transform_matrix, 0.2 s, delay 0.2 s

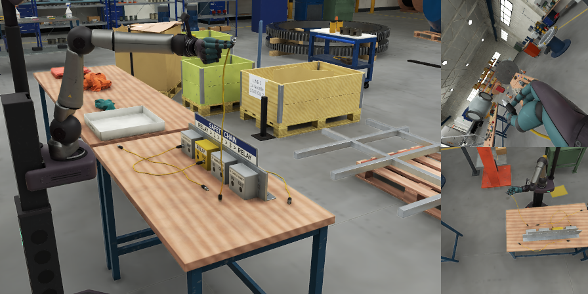R 542 -416 674, 73 -68 9, -67 -74 -7, 8, tips 15 30 124, 15 61 125, 6 45 63, -10 43 56, -22 41 51. Base. Camera -187 -1751 915, 43 83 -37, 89 -46 0
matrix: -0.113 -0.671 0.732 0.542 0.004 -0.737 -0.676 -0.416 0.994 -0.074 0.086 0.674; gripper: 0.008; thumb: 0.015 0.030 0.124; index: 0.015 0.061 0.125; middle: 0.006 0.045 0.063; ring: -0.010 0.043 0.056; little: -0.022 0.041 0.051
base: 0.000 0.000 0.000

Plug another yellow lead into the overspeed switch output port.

matrix: -0.110 -0.602 0.791 0.534 0.022 -0.797 -0.604 -0.349 0.994 -0.049 0.101 0.682; gripper: 0.000; thumb: 0.017 0.039 0.122; index: 0.017 0.052 0.122; middle: 0.006 0.045 0.062; little: -0.021 0.041 0.051
